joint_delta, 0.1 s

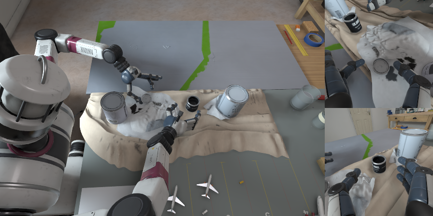R joints 148 -1 50 95 163 -31 -129, 731 219 97, 54 79 -29, 83 -56 0, 88, tips 0 -54 145, 23 53 147, 0 52 147, -23 52 147. L joints -25 66 -121 134 -82 -44 51, 556 357 53, 60 -50 -62, -73 -66 -17, 67, tips 0 44 141, 23 -102 129, 0 -41 143, -23 -99 133. Torso joints 6. Camera 577 -227 841, 6 53 -85, 100 -6 4

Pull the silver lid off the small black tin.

R500500500500500500500500i500500500m500500500r500500500 L513475562503545433492499t500499499i500500500m500500500r500497497
